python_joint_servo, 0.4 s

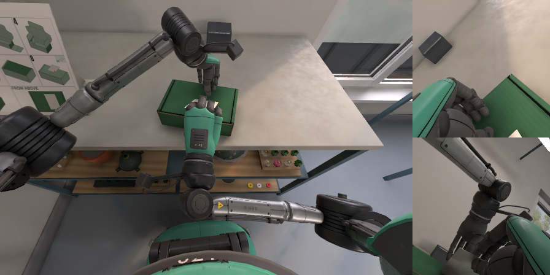R joints 30 24 -74 128 -76 -89 72, 438 -23 912, 89 -15 -43, 42 -7 90, 0, tips 15 40 124, 21 52 125, 4 52 125, -12 48 122, -28 50 110. L joints 75 15 -61 91 46 -79 37, 560 -70 867, -8 -5 -100, -88 47 5, 16, tips 15 -31 125, 21 -62 126, 4 -62 126, -12 -63 122, -27 -65 109. Torso joints 177. Base. Head -6 46. Camera 166 -8 1206, 53 -7 -84, -10 -99 2
right.servo_j([0.530, 0.427, -1.296, 2.237, -1.332, -1.548, 1.260])
right.gripper.move(0.000)
right.move_thumb(0.015, 0.040, 0.124)
right.move_index(0.021, 0.052, 0.125)
right.move_middle(0.004, 0.052, 0.125)
right.move_ring(-0.012, 0.048, 0.122)
right.move_little(-0.028, 0.050, 0.110)
left.servo_j([1.309, 0.269, -1.071, 1.594, 0.806, -1.380, 0.638])
left.gripper.move(0.016)
left.move_thumb(0.015, -0.031, 0.125)
left.move_index(0.021, -0.062, 0.126)
left.move_middle(0.004, -0.062, 0.126)
left.move_ring(-0.012, -0.063, 0.122)
left.move_little(-0.027, -0.065, 0.109)
torso.move(0.177)
base.move(0.000, 0.000, 0.000)
head.move(-0.105, 0.798)

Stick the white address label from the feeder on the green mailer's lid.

right.servo_j([0.578, 0.407, -1.224, 2.298, -1.244, -1.528, 1.157])
right.move_thumb(0.017, 0.056, 0.118)
right.move_index(0.021, 0.042, 0.122)
right.move_middle(0.004, 0.048, 0.123)
right.move_ring(-0.012, 0.047, 0.122)
right.move_little(-0.028, 0.049, 0.110)
left.servo_j([1.301, 0.268, -1.075, 1.580, 0.809, -1.372, 0.632])
left.gripper.move(0.023)
left.move_index(0.021, -0.063, 0.126)
left.move_middle(0.004, -0.076, 0.130)
left.move_little(-0.028, -0.065, 0.109)
head.move(-0.102, 0.798)
